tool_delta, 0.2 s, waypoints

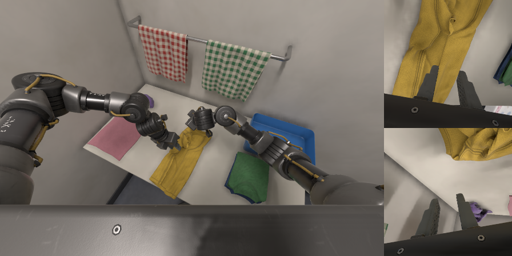R 4 590 463, -21 75 63, -65 37 -66, 29. L -81 614 303, 35 94 3, 89 -32 -31, 32. Base. Head 0 56. Camera 760, 0 83 56, 100 0 0

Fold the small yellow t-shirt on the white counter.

R506509503494500522500 L500500500 B500500500
